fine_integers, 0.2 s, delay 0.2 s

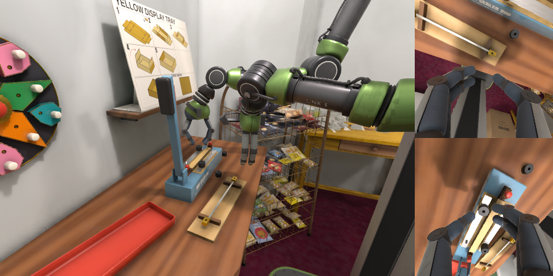R 566 -45 102, -5 -3 -100, -86 -50 5, 30, tips 0 -24 146, 12 23 147, -12 23 147. L 371 58 118, 0 0 -100, 26 -97 0, 30, tips 0 24 145, 12 -23 146, -12 -23 146. Base. Camera 296 620 382, 31 -88 -35, -94 -34 2
56633,-4498,10231,26811,-15476,-440,2957,0,-2396,14553,1151,2268,14694,-1152,2275,14684,37056,5845,11768,-31130,-4101,8,2992,0,2397,14479,1152,-2309,14646,-1151,-2301,14616,0,0,0

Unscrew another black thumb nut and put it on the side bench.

56645,-4463,8658,26819,-15464,-436,2970,0,-2403,14548,1152,2278,14688,-1151,2286,14679,37054,5859,11771,-31117,-4099,-7,2967,0,2404,14475,1151,-2319,14640,-1152,-2311,14610,0,0,1
